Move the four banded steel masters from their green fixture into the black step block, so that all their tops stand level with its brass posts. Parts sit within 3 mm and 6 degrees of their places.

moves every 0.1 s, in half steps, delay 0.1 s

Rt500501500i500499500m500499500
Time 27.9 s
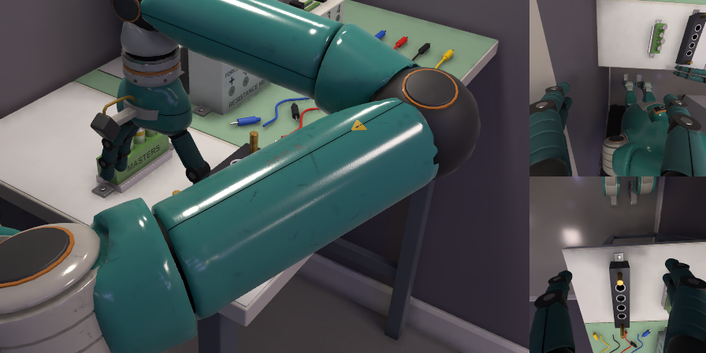C536 R473626417500600499416500554126t500425646i512574647m488574647e536577377 L406560462501600500584499446126t500575645i512426647m488426647e432538402

R500494503t500509500i500491500m500491500
R498486507t500512500i500488500m500488500
R494474512t500511500i500489500m500489500
R491464519501500502500t500508499i500490499m500490499
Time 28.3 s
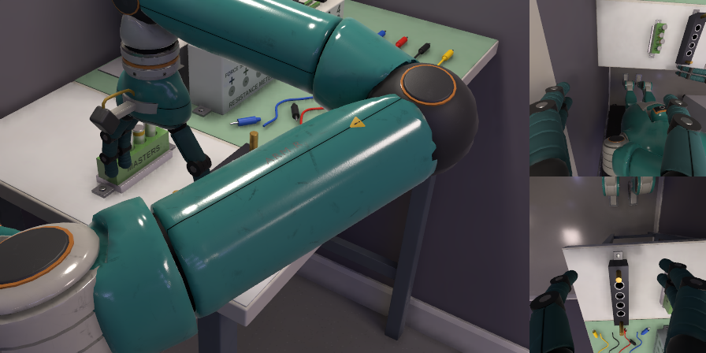C536 R473623418500600499416500555111t500435646i512563647m488563647e535576377 L406560462501600500584499446126t500575645i512426647m488426647e432538402

R486458532t500506500i500489500m500489500
R481458546501500502500t500506500i500489500m500489500
R477468557t500506500i500488500m500488500
R474482563501500502500t500507500i500489500m500489500
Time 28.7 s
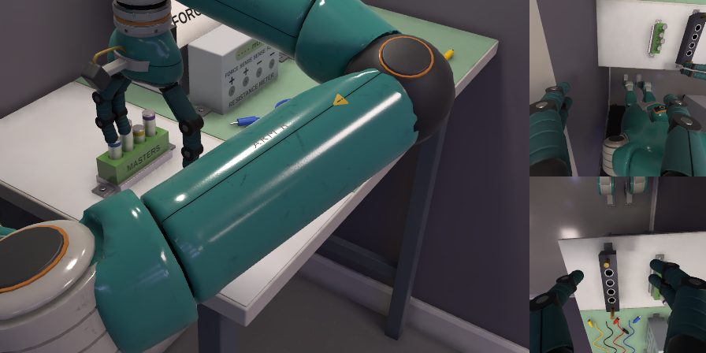C536 R470614427498600500416499555091t500443646i512551647m488551647e531572382 L406560462501600500584499446126t500575645i512426647m488426647e432538402

R474494566t500508500i500489500m500489500
R474498566504500502500t500508500i500488500m500488500
R472500567t500509500i500488500m500488500
R472502567t500509500i500488500m500488500
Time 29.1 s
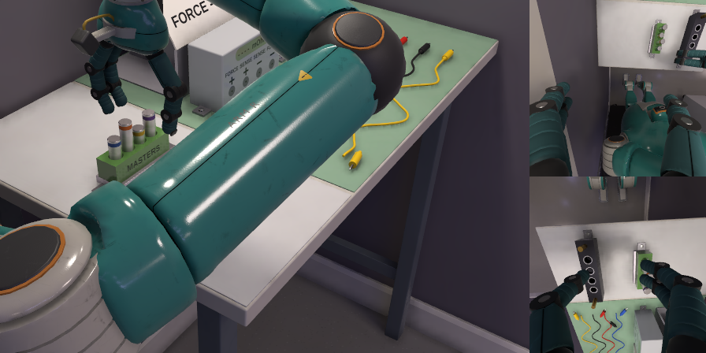C536 R463613443497600501416497554065t500453646i512535647m488535647e519572395 L406560462501600500584499446126t500575645i512426647m488426647e432538402

R474508566503500500500t500509500i500488500m500488500e456498535
R474514566504500502500t500511500i500494500m500494500
R479522555t500512500i500494500m500494500
R484532536t500512500
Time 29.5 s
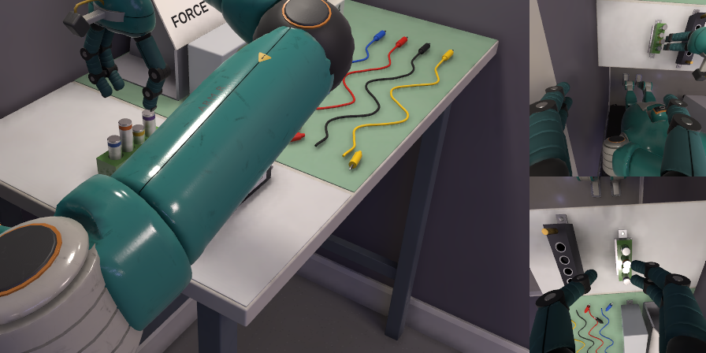C536 R457616457496600502416495554042t500466646i512525647m488525647e510573402 L406560462501600500584499446126t500575645i512426647m488426647e432538402

R493532520t500503499i500496499m500496499
R496526508t500513496i500489497m500489497
R500516503t500504499i500498499m500498499
Rt500512497i500493498m500493498
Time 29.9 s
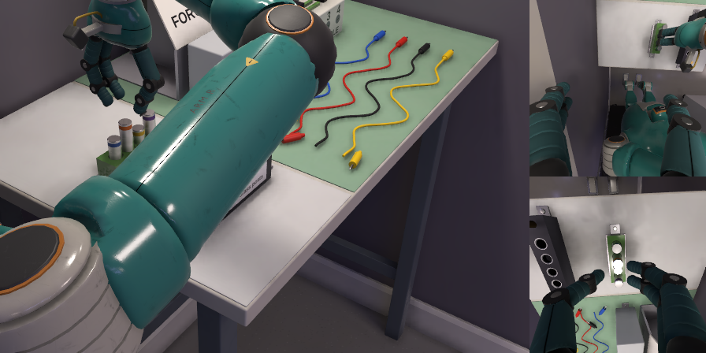C536 R456621460496600503416495554025t500476644i512518645m488518645e508575404 L406560462501600500584499446126t500575645i512426647m488426647e432538402

Rt500499502i500505502m500505502
hold
Ri500502501m500502501
R499506498t500501500i500498500m500498500
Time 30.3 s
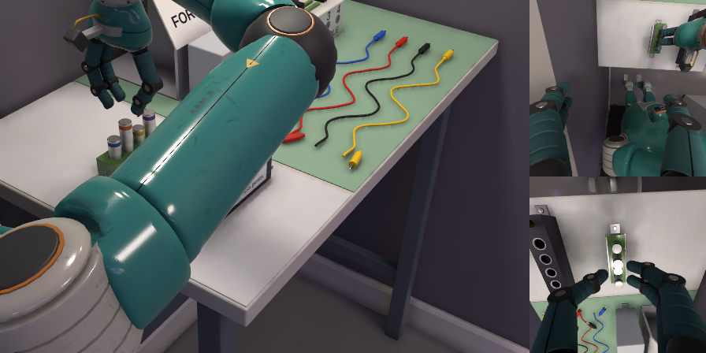C536 R456622460496600503416495554027t500477645i512521647m488521647e508576404 L406560462501600500584499446126t500575645i512426647m488426647e432538402

R499518498t500507498i500493498m500493498
R499528498t500504499i500498499m500498499
R499534498t500508497i500494498m500494498
R500532500t500498501i500503501m500503501
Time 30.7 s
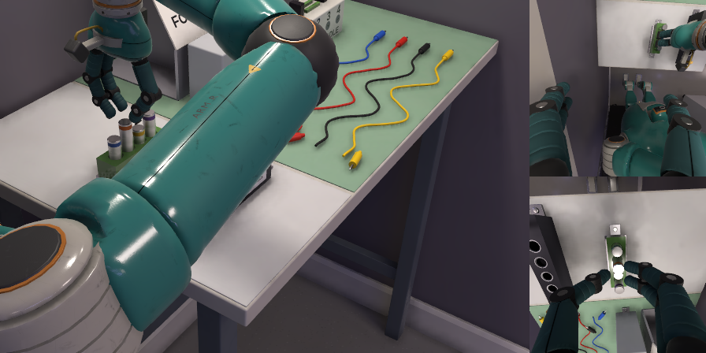C536 R456626460496600503416495554018t500482644i512517645m488517645e509578404 L406560462501600500584499446126t500575645i512426647m488426647e432538402

R500524500
R500514500
hold
hold
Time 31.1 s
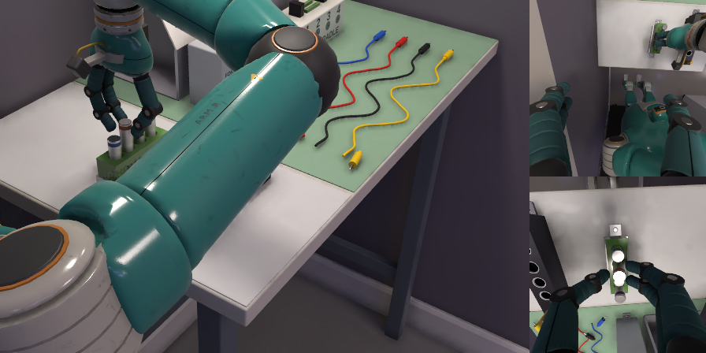C536 R456631460496600503416495554022t500480645i512519646m488519646e510581404 L406560462501600500584499446126t500575645i512426647m488426647e432538402

hold
Rt500504500i500496500m500496500
hold
Rt500504500i500495500m500495500
Rt500504500i500495500m500495500
Rt500504500i500495500m500495500
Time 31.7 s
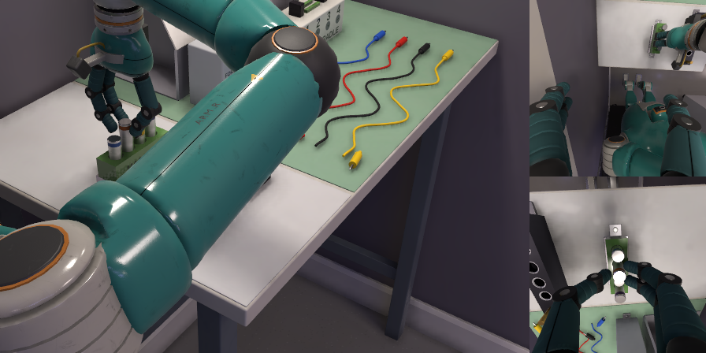C536 R456631460496600503416495554015t500483645i512516646m488516646e510581404 L406560462501600500584499446126t500575645i512426647m488426647e432538402

Rt500501500i500499500m500499500
Rt500506497i500496498m500496498
Rt500511495i500492496m500492496
Rt500514494i500490496m500490496
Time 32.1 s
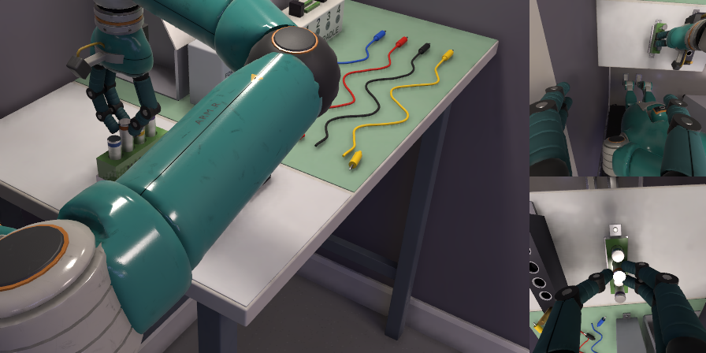C536 R456631460496600503416495554010t500486645i512513646m488513646e510581404 L406560462501600500584499446126t500575645i512426647m488426647e432538402

Ri500490496m500489496
R500492500
R500482500
R500468500
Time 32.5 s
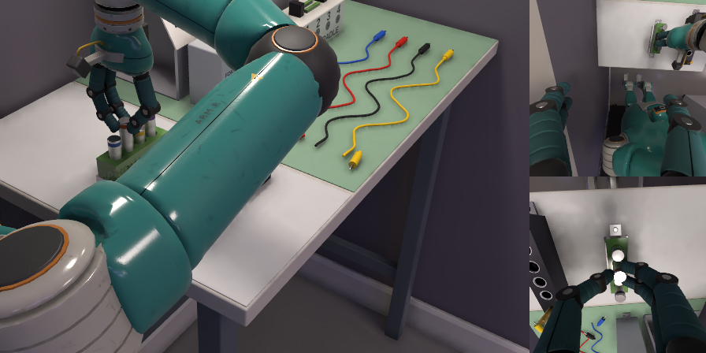C536 R456630460496600503416495554007t500487644i512512646m488512646e510581404 L406560462501600500584499446126t500575645i512426647m488426647e432538402

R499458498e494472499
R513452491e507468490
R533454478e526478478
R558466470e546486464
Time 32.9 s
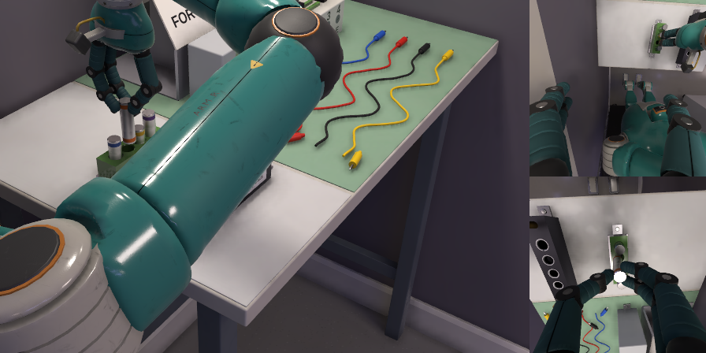C536 R458621458496600503416495554007t500487644i512512646m488512646e510576403 L406560462501600500584499446126t500575645i512426647m488426647e432538402

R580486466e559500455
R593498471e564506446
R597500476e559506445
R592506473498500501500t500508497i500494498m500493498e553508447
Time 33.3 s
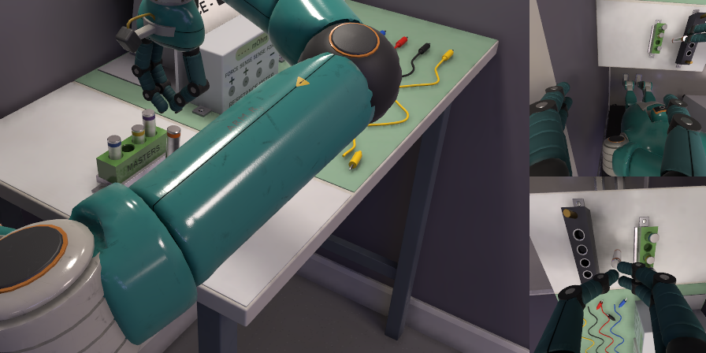C536 R476618452496600503416495554000t500495641i512506643m488505644e522575394 L406560462501600500584499446126t500575645i512426647m488426647e432538402

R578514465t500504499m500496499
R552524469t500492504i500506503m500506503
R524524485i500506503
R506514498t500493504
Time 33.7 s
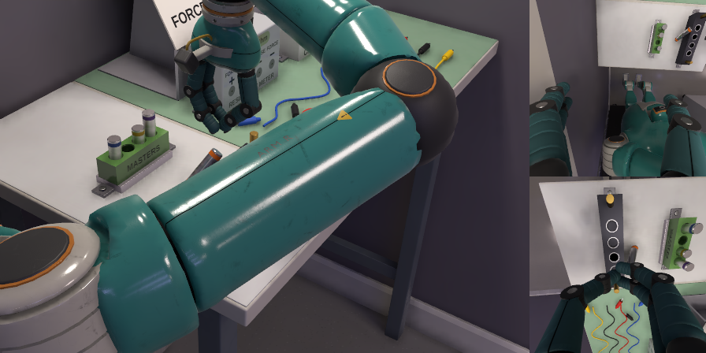C536 R491621445495600503416494554000t500493643i512507645m488506645e532577382 L406560462501600500584499446126t500575645i512426647m488426647e432538402

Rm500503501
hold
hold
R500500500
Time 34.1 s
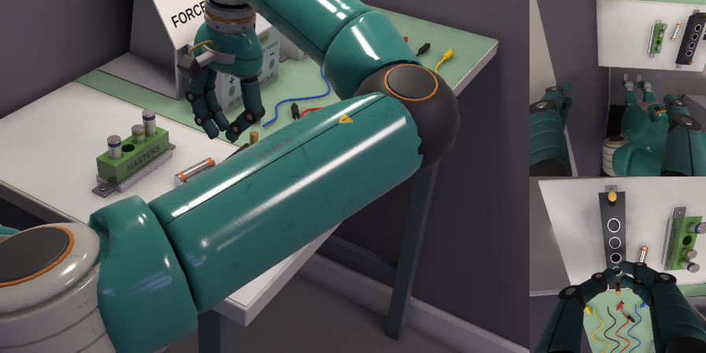C536 R491622445495600503416494554005t500488646i512510646m488510646e533578382 L406560462501600500584499446126t500575645i512426647m488426647e432538402

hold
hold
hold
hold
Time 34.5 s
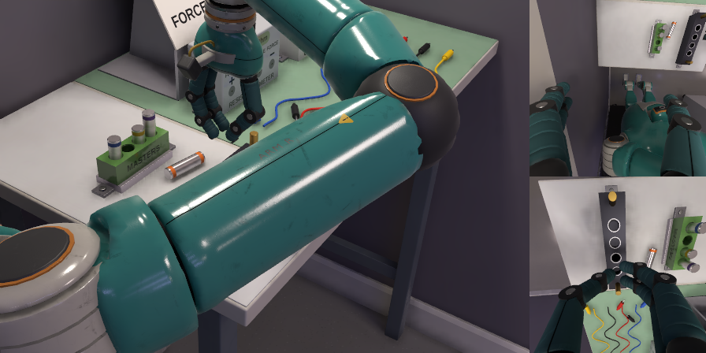C536 R491622445495600503416494554005t500488646i512510646m488511646e533578382 L406560462501600500584499446126t500575645i512426647m488426647e432538402

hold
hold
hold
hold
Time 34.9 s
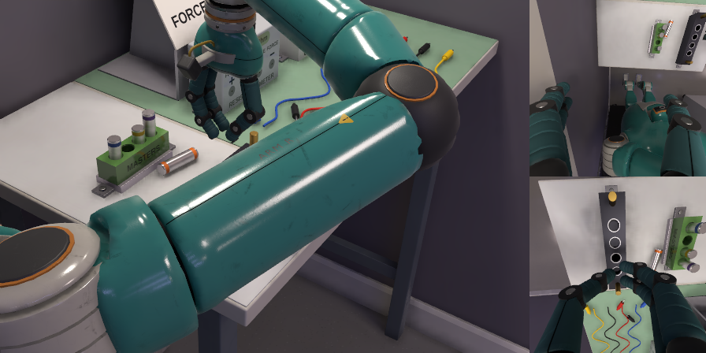C536 R491622445495600503416494554005t500488646i512510646m488511646e533578382 L406560462501600500584499446126t500575645i512426647m488426647e432538402

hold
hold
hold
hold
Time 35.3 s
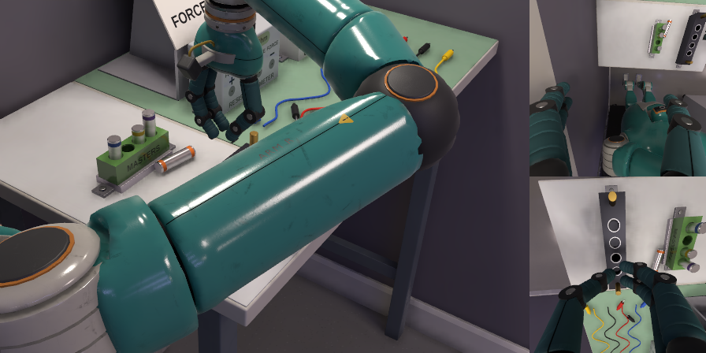C536 R491622445495600503416494554005t500488646i512510646m488511646e533578382 L406560462501600500584499446126t500575645i512426647m488426647e432538402

R495500506502486499500t500492499i500508500m500508500
R488502514503470498500t500483499i500517500m500517500
R485502516504464499500t500476499i500524500m500524500
R486502515504464499500t500473500i500527500m500527500
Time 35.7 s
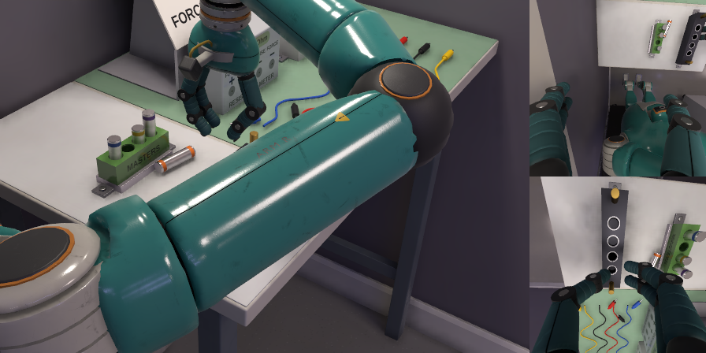C536 R489623448495600504408494538034t500473645i512524646m488525647e531579384 L406560462501600500584499446126t500575645i512426647m488426647e432538402

R486502515503464498500t500479500i500522500m500522500
R485504516503464498500
R485502516503464498500
R486502515503464498500
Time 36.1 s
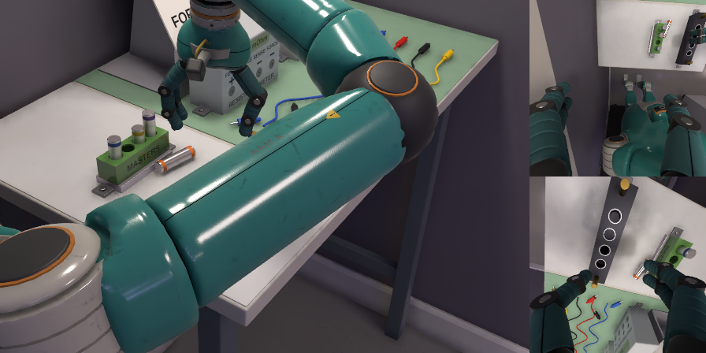C536 R486623451495600505401495515074t500454645i512545646m488545647e529580387 L406560462501600500584499446126t500575645i512426647m488426647e432538402

R486502515504464499500
R486504515503464500500
R485504516502464499500
R485502516503464498500e488494511
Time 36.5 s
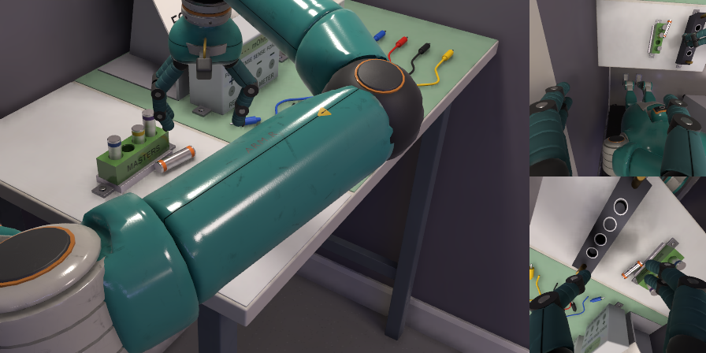C536 R483624454494600506401495486076t500453645i512546646m488546647e527581390 L406560462501600500584499446126t500575645i512426647m488426647e432538402

R486502515504464499500e490496510
R486502515504464499500
R485504516503464498500
R486502518503466498500
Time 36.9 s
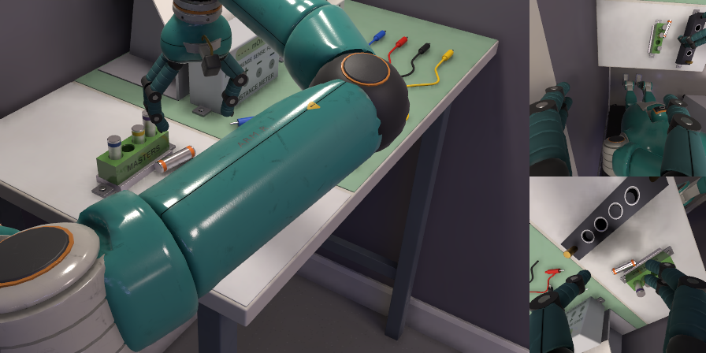C536 R479624458493600507409497459076t500453645i512546646m488546647e524581393 L406560462501600500584499446126t500575645i512426647m488426647e432538402

R485502516504464499500
R486502515504464499500
R486502515503466498500
R486502515503466498500
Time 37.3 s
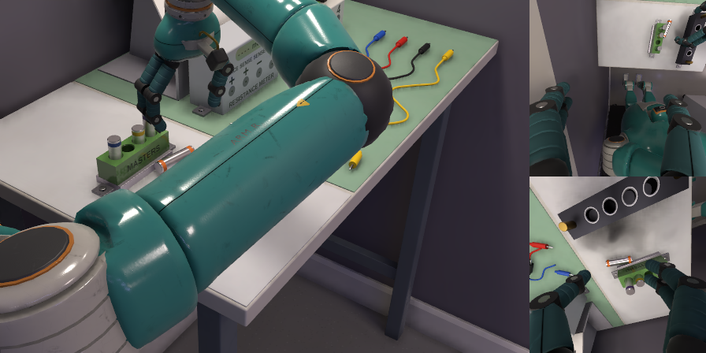C536 R476625462492599508425499434076t500453645i512546646m488546647e520583396 L406560462501600500584499446126t500575645i512426647m488426647e432538402

R486502515504464499500
R488502514504468499500
R493502508502482499500
hold
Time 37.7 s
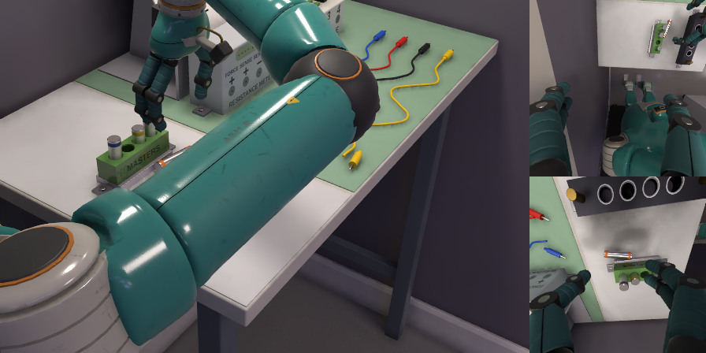C536 R473625465491599508442502419076t500453645i512546646m488546647e518583399 L406560462501600500584499446126t500575645i512426647m488426647e432538402

hold
R500500500
R500502500
R500514500
R500532500
R501552502
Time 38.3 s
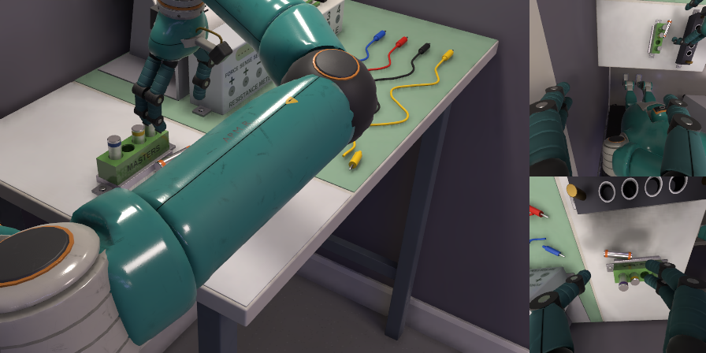C536 R473627465491599508441502419076t500453645i512546646m488546647e518585399 L406560462501600500584499446126t500575645i512426647m488426647e432538402

R503568500e508530497
R500566500
R500556500
R500538500
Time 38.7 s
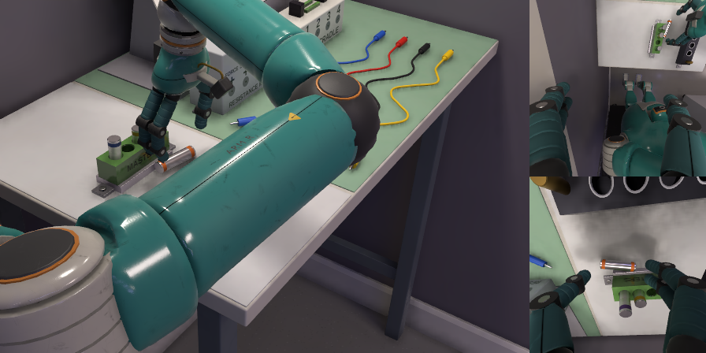C536 R473640465491599508441501419076t500453645i512546646m488546647e519590398 L406560462501600500584499446126t500575645i512426647m488426647e432538402

R500528500
R500520500
R500518500
R500510500
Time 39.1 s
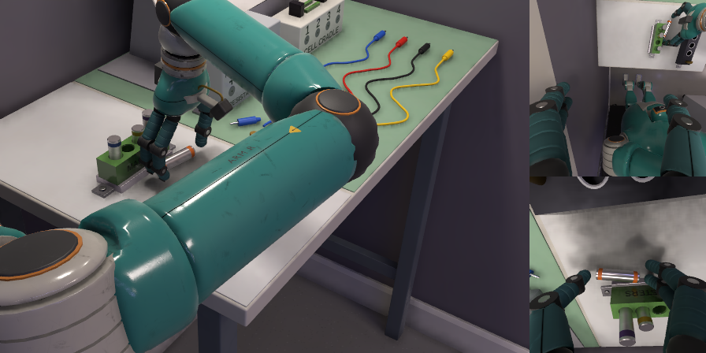C536 R473647465491599508441502419076t500453645i512546646m488546647e520594398 L406560462501600500584499446126t500575645i512426647m488426647e432538402

hold
hold
Rt500509500i500491500m500492500
Rt500513500i500487500m500488500
Rt500512500m500488500
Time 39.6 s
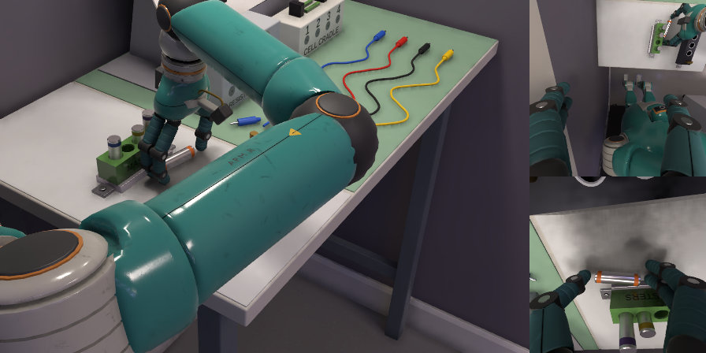C536 R473648465491599508441501419069t500457645i512543646m488543647e520595398 L406560462501600500584499446126t500575645i512426647m488426647e432538402

Rt500501500i500499500m500499500
Rt500508499i500498500m500493499
Rt500517497i500493499m500486498
Rt500521495i500488498m500483497
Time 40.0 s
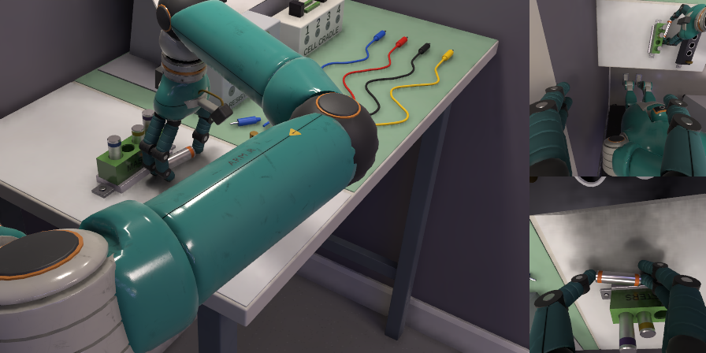C536 R473648465491599508441502419059t500461645i512536646m488539647e520595398 L406560462501600500584499446126t500575645i512426647m488426647e432538402

Ri500488498
R504494499t500522495i500488498m500475496
R513484498m500473495
R520480500502506499500i500494499m500471495
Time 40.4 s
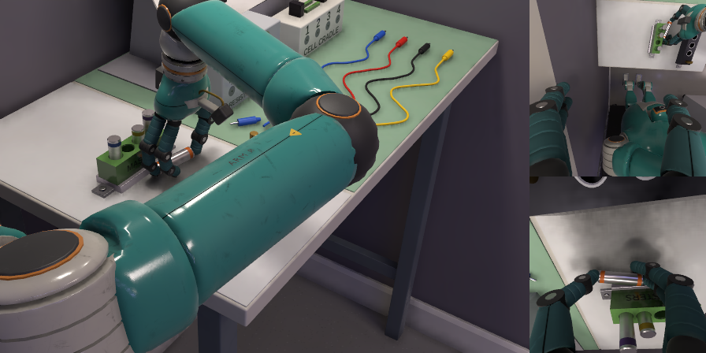C536 R474647464491599508441501419048t500467645i512522644m488542647e520594397 L406560462501600500584499446126t500575645i512426647m488426647e432538402

R522488503500522500500t500518496m500474496
R521496505500532500500t500516496i500500501m500476496
R522498506500536500500t500514497i500503501m500477497
R522498506501538502500t500512497i500504501m500478497
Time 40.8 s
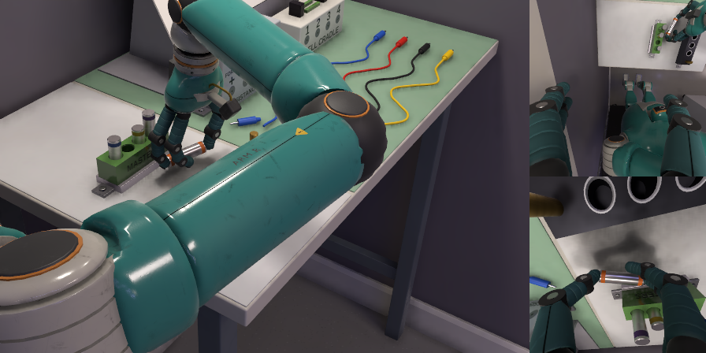C536 R478645465493599510431502428046t500468645i512518644m488543647e522594396 L406560462501600500584499446126t500575645i512426647m488426647e432538402

R522500506500536500500t500511498i500504501m500479498
R520504507500534500500m500480498e502494499
R516508508500530500500t500512497i500501500m500476496
R511510505500522500500t500514497i500499500m500475496
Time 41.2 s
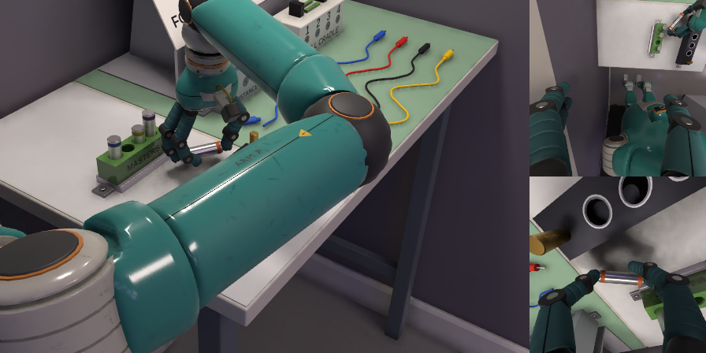C536 R483645467495599511414502450048t500467645i512522645m488543647e522593395 L406560462501600500584499446126t500575645i512426647m488426647e432538402

R504512502t500515496i500498499m500474495
R503510500502502499500
R500504500
Rt500515497m500476496
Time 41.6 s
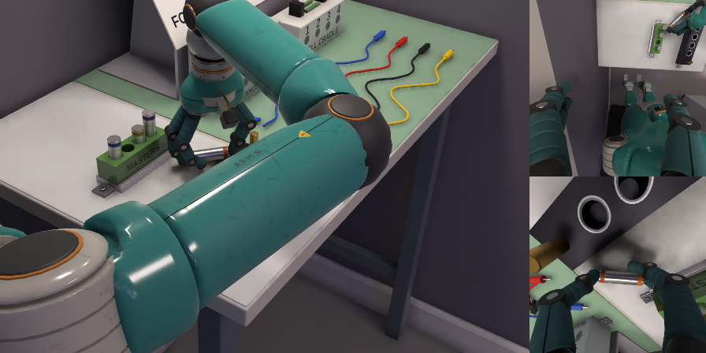C536 R485648467497599512409502459048t500467645i512521644m488542647e523594395 L406560462501600500584499446126t500575645i512426647m488426647e432538402

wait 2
Rt500508499m500487499
Rt500501500m500500501
Rt500499500i500502500m500502500
Rt500498500i500503500m500503500
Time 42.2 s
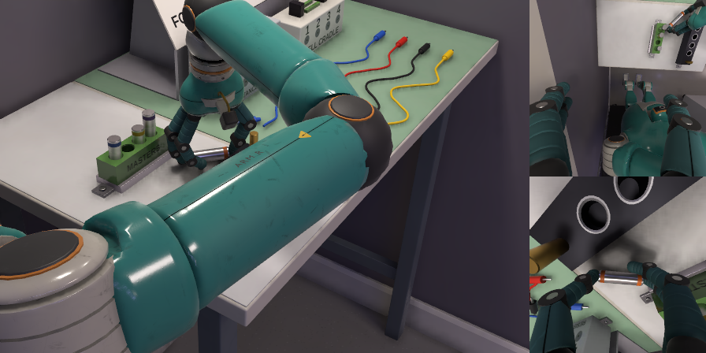C536 R485648467497599512409502459049t500466646i512521644m488543647e523594395 L406560462501600500584499446126t500575645i512426647m488426647e432538402

Rt500496499i500505500m500503499
Rt500491500i500513502m500507500
Rt500489500i500521502m500509500
Ri500519502m500505500
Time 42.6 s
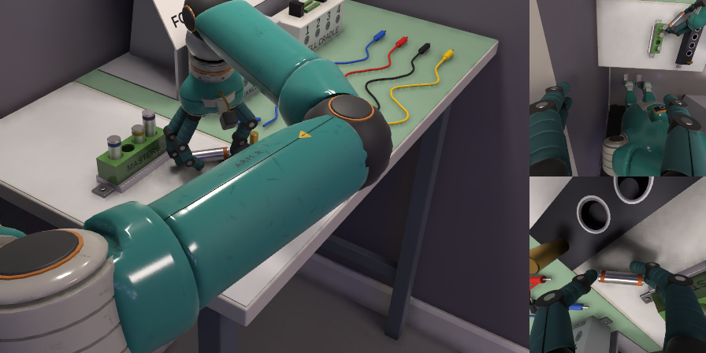C536 R485648467497599512409502459063t500459645i512529645m488549647e523594395 L406560462501600500584499446126t500575645i512426647m488426647e432538402

Rm500500499
Ri500506500m500496499
R500494500m500495500
R500480500i500502500
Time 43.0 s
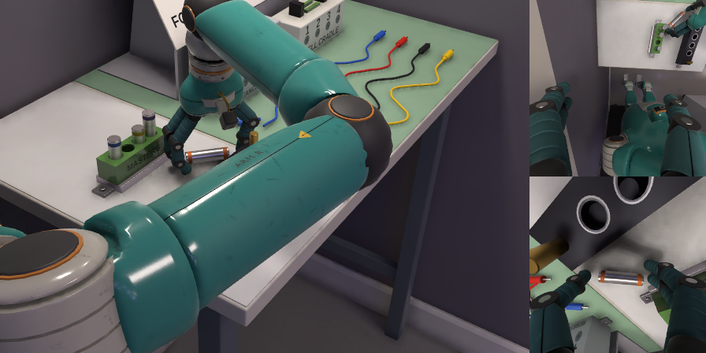C536 R485648467497599512409502459077t500453645i512545646m488549646e523594395 L406560462501600500584499446126t500575645i512426647m488426647e432538402

R500460500
R500442500
R500432500
R500428500
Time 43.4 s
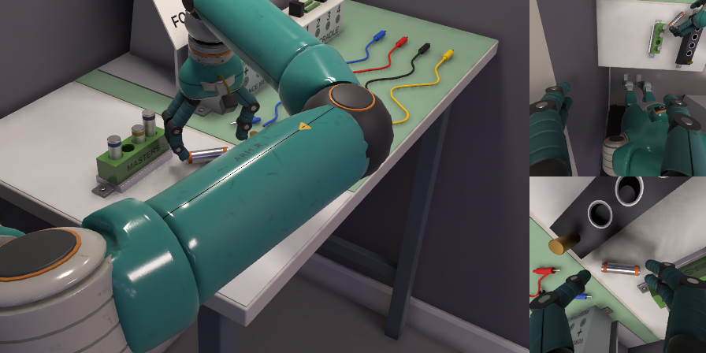C536 R485640467497599512409502459076t500453645i512546646m488547647e522590396 L406560462501600500584499446126t500575645i512426647m488426647e432538402

R502440499
R502458499498500501500
R500476500
hold
